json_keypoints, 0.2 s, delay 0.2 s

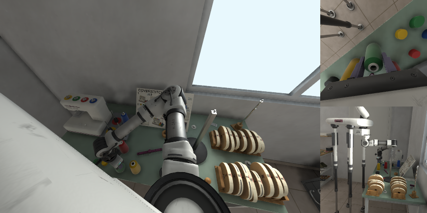R 291 342 817, -1 0 -100, 8 100 0, 47. Base. Head 29 46. Camera 241 39 1479, 61 33 -72, 48 -88 0
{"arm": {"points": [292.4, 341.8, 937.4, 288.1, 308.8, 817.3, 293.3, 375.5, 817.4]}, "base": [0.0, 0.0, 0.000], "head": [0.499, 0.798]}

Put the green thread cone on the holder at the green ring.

{"arm": {"points": [292.4, 341.7, 954.3, 288.4, 312.8, 834.3, 292.9, 371.5, 834.4]}, "base": [0.0, 0.3, 0.000]}
